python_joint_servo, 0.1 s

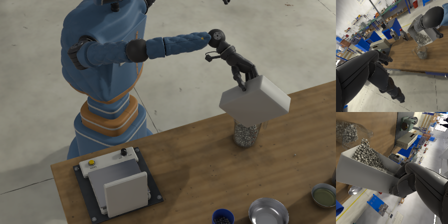R joints 128 8 -114 53 71 -61 -20, 783 -174 1167, 51 -75 -43, 73 64 -26, 0, tips 11 39 123, 24 51 123, 6 55 126, -14 64 122. L joints 150 28 -88 81 100 -100 54, 502 139 1310, 0 0 -100, -100 0 0, 96, tips 17 13 122, 29 -106 123, 6 -107 125, -18 -107 121. Torso joints 270. Camera 1144 -1493 2390, -32 62 -71, 88 47 1
right.servo_j([2.240, 0.141, -1.984, 0.919, 1.236, -1.070, -0.346])
right.gripper.move(0.000)
right.move_thumb(0.011, 0.039, 0.123)
right.move_index(0.024, 0.051, 0.123)
right.move_middle(0.006, 0.055, 0.126)
right.move_ring(-0.014, 0.064, 0.122)
left.servo_j([2.612, 0.485, -1.537, 1.409, 1.754, -1.744, 0.943])
left.gripper.move(0.096)
left.move_thumb(0.017, 0.013, 0.122)
left.move_index(0.029, -0.106, 0.123)
left.move_middle(0.006, -0.107, 0.125)
left.move_ring(-0.018, -0.107, 0.121)
torso.move(0.270)

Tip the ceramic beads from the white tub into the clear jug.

right.servo_j([2.240, 0.135, -1.988, 0.923, 1.224, -1.068, -0.347])
right.gripper.move(0.001)
right.move_thumb(0.022, 0.076, 0.104)
right.move_index(0.023, 0.036, 0.115)
right.move_middle(0.006, 0.042, 0.119)
right.move_ring(-0.014, 0.054, 0.119)
left.servo_j([2.613, 0.486, -1.537, 1.410, 1.754, -1.744, 0.944])
